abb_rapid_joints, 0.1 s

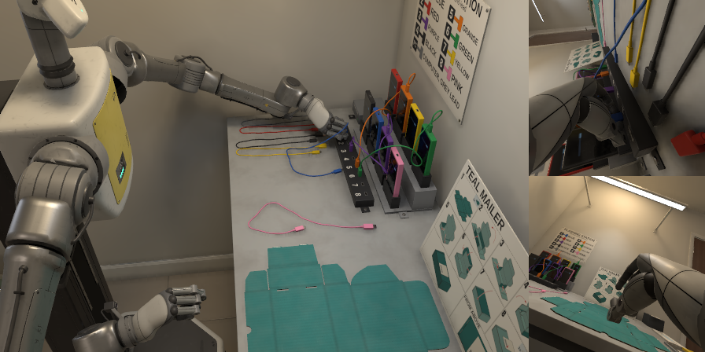R joints -15 68 -70 120 -111 -75 145, 278 -236 100, 84 31 -45, 47 -2 88, 9, tips 17 33 122, 18 68 124, 7 47 81, -11 44 71. L joints 25 54 -42 62 -25 32 10, 735 427 39, 86 3 -51, -6 100 -5, 8, tips 17 -33 122, 18 -69 124, 7 -47 78, -11 -43 74. Torso joints 806. Base. Camera 399 -912 1025, 3 76 -65, 100 -8 -4
T_ROB_R: MoveAbsJ [-14.6,68.3,-69.6,119.9,-111.0,-74.6,145.2], vmax, fine, tool0;
T_ROB_R: g_MoveTo 8.9;
T_ROB_R: Set_thumb [16.7,32.6,122.0];
T_ROB_R: Set_index [18.0,68.4,123.8];
T_ROB_R: Set_middle [7.2,47.0,80.6];
T_ROB_R: Set_ring [-10.7,43.8,71.5];
T_ROB_L: MoveAbsJ [25.0,54.1,-41.6,61.8,-25.3,31.6,9.8], vmax, fine, tool0;
T_ROB_L: g_MoveTo 8.4;
T_ROB_L: Set_thumb [16.8,-33.2,122.0];
T_ROB_L: Set_index [18.0,-68.7,123.7];
T_ROB_L: Set_middle [7.1,-47.0,78.2];
T_ROB_L: Set_ring [-10.9,-42.8,73.9];
Set_torso [806.1];
Set_base [0.0,0.0,0.0];

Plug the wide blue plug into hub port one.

T_ROB_R: Set_thumb [16.9,32.7,122.0];
T_ROB_R: Set_index [17.9,68.3,123.8];
T_ROB_R: Set_middle [7.1,47.1,80.7];
T_ROB_R: Set_ring [-10.8,44.0,71.2];
T_ROB_L: MoveAbsJ [23.7,55.4,-41.1,64.7,-25.5,30.5,10.5], vmax, fine, tool0;
T_ROB_L: g_MoveTo 6.7;
T_ROB_L: Set_thumb [16.8,-33.9,122.5];
T_ROB_L: Set_index [17.8,-67.6,123.5];
T_ROB_L: Set_middle [7.0,-47.1,79.7];
T_ROB_L: Set_ring [-11.0,-43.3,73.6];
Set_base [0.0,0.1,0.0];
